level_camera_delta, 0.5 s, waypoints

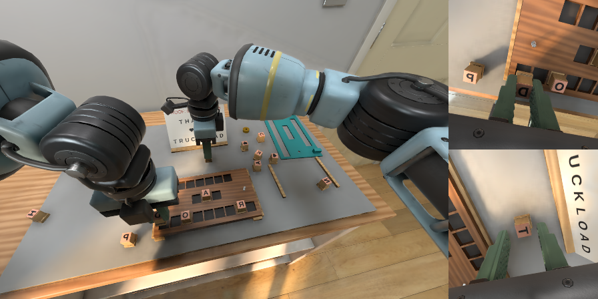R -48 344 322, -1 100 0, -11 0 99, 34. L -133 329 127, -1 100 0, 98 1 19, 17. Base. Head 0 47. Camera 1223, 0 73 68, 100 0 0

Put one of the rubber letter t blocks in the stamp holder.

R500522500499501501466 L499526501500500500483 E495500
